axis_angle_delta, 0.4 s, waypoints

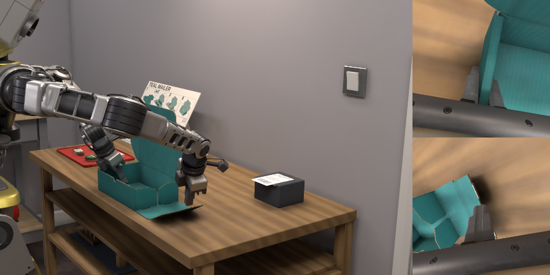R 448 -328 866, 16 40 -90, -17 -89 -43, 0. L 446 80 820, 48 0 -88, 0 -100 0, 9. Base. Camera -422 -1635 1423, 56 79 -23, 82 -58 1

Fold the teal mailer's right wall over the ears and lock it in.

right position: -0.1 -0.6 -3.5; rotation: 0.74 -0.10 -0.66 12.2; gripper: 0.0
left position: 0.1 0.3 -1.2; rotation: 0.14 -0.98 -0.12 2.0; gripper: 0.0
base: 0.0 0.0 0.0
